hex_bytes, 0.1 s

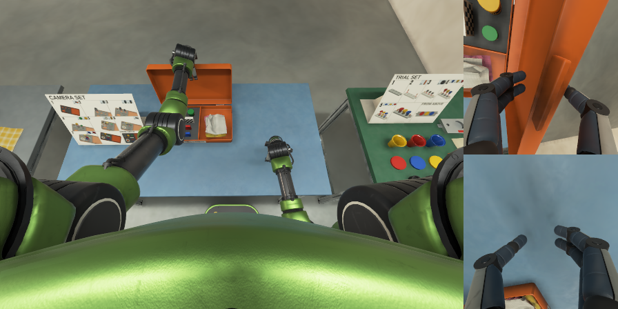R 205 881 347, 0 100 5, -23 5 -97, 44, tips 0 -31 146, 12 29 146, -12 30 147. L -207 708 745, -4 96 27, -19 -27 94, 48, tips 0 34 146, 12 -32 147, -12 -32 146. Base. Head 0 69. Camera 953, 0 93 36, 100 0 0

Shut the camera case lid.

800800800800800800A678008008008008008008008008008067E47EF8008008009D3800800800800800800800800800800800800800800
